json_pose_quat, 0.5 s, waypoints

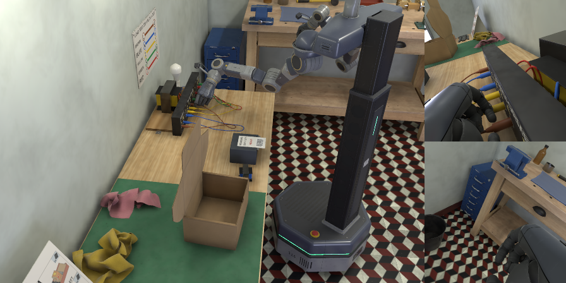R 451 -301 194, 13 17 -98, 78 -62 -1, 9, tips 18 30 107, 18 64 108, 6 43 74, -10 40 66, -22 40 59. L 577 380 31, 20 44 -88, 58 -78 -25, 6, tips 13 -33 105, 18 -62 108, 7 -45 63, -11 -43 56, -22 -42 51. Base. Camera -758 1614 1089, 58 -58 -57, -72 -70 -1
{"right": {"position": [0.451, -0.301, 0.194], "rotation": [0.050, -0.895, -0.432, -0.095], "gripper": 0.009, "thumb": [0.018, 0.030, 0.107], "index": [0.018, 0.064, 0.108], "middle": [0.006, 0.043, 0.074], "ring": [-0.010, 0.040, 0.066], "little": [-0.022, 0.040, 0.059]}, "left": {"position": [0.577, 0.380, 0.031], "rotation": [0.186, -0.928, -0.278, -0.166], "gripper": 0.006, "thumb": [0.013, -0.033, 0.105], "index": [0.018, -0.062, 0.108], "middle": [0.007, -0.045, 0.063], "ring": [-0.011, -0.043, 0.056], "little": [-0.022, -0.042, 0.051]}, "base": [0.000, 0.000, 0.000]}

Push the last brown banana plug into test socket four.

{"right": {"thumb": [0.017, 0.030, 0.107], "index": [0.017, 0.064, 0.108], "little": [-0.021, 0.040, 0.059]}, "left": {"position": [0.568, 0.377, 0.030], "rotation": [0.187, -0.928, -0.278, -0.165], "thumb": [0.017, -0.033, 0.106], "index": [0.018, -0.061, 0.108], "middle": [0.006, -0.044, 0.072], "ring": [-0.010, -0.040, 0.063], "little": [-0.021, -0.039, 0.059]}}
